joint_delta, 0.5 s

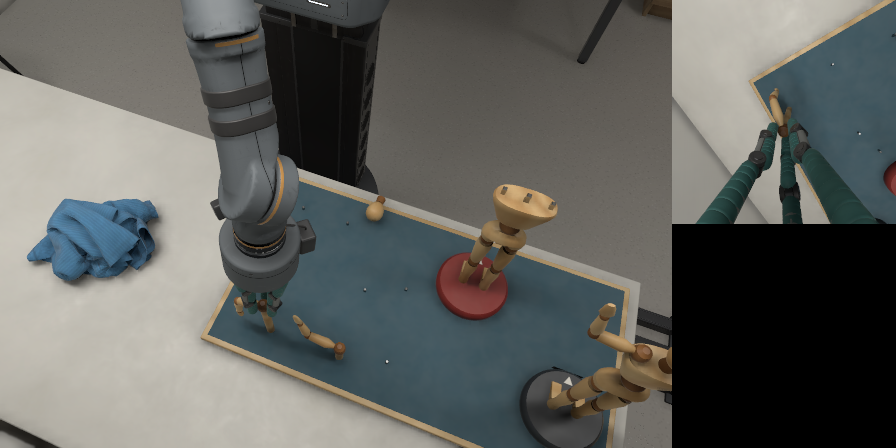R joints 16 -52 60 89 -21 34 -67, 580 182 145, 10 -6 -99, -96 -26 -8, 19. Torso joints 871. Base. Camera 800 379 891, -46 -17 -87, -36 93 1

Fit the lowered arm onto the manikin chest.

R505491448506509555515481 T497
